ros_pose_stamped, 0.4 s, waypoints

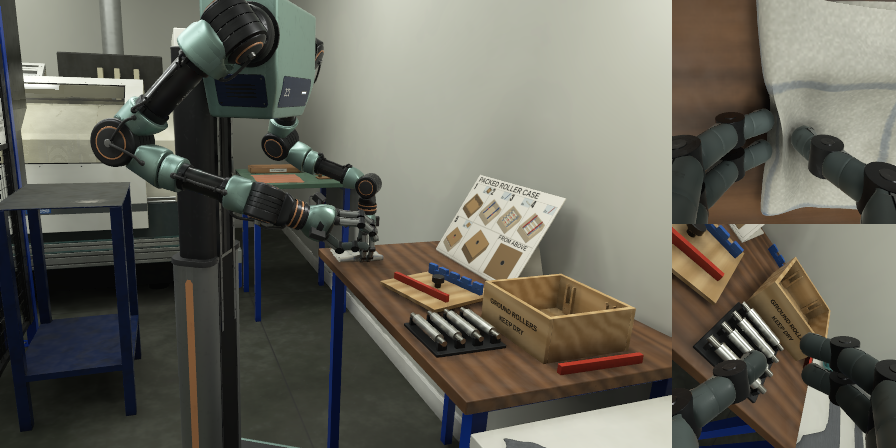R 328 -150 224, 84 41 -36, 51 -34 79, 22, tips 0 -20 145, 12 19 146, -12 19 146. L 246 383 18, -4 6 -100, -44 90 7, 12, tips 0 14 145, 12 -15 147, -12 -15 146. Base. Camera 476 -1208 525, -19 95 -24, 98 21 3
right_pose: {position: {x: 0.3277, y: -0.1495, z: 0.2243}, orientation: {x: 0.611, y: 0.554, z: 0.544, w: 0.156}}
right_gripper: {position: 0.0222}
right_thumb: {thumb_x: 0.0000, thumb_y: -0.0203, thumb_z: 0.1452}
right_index: {index_x: 0.0115, index_y: 0.0186, index_z: 0.1461}
right_middle: {middle_x: -0.0115, middle_y: 0.0193, middle_z: 0.1464}
left_pose: {position: {x: 0.2457, y: 0.3826, z: 0.0175}, orientation: {x: 0.225, y: -0.974, z: -0.035, w: 0.010}}
left_gripper: {position: 0.0115}
left_thumb: {thumb_x: 0.0000, thumb_y: 0.0136, thumb_z: 0.1453}
left_index: {index_x: 0.0115, index_y: -0.0147, index_z: 0.1465}
left_middle: {middle_x: -0.0115, middle_y: -0.0153, middle_z: 0.1464}
base: {forward: 0.0000, left: 0.0000, turn_left: 0.000}

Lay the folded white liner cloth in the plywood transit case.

right_pose: {position: {x: 0.3278, y: -0.1493, z: 0.2244}, orientation: {x: 0.611, y: 0.554, z: 0.543, w: 0.156}}
right_gripper: {position: 0.0220}
right_thumb: {thumb_x: 0.0000, thumb_y: -0.0205, thumb_z: 0.1449}
right_index: {index_x: 0.0115, index_y: 0.0185, index_z: 0.1462}
right_middle: {middle_x: -0.0115, middle_y: 0.0194, middle_z: 0.1463}
left_pose: {position: {x: 0.2425, y: 0.3883, z: 0.0145}, orientation: {x: 0.226, y: -0.974, z: -0.035, w: 0.011}}
left_gripper: {position: 0.0000}
left_thumb: {thumb_x: 0.0000, thumb_y: 0.0114, thumb_z: 0.1455}
left_index: {index_x: 0.0115, index_y: -0.0082, index_z: 0.1468}
left_middle: {middle_x: -0.0115, middle_y: -0.0085, middle_z: 0.1468}
base: {forward: 0.0000, left: -0.0001, turn_left: 0.000}
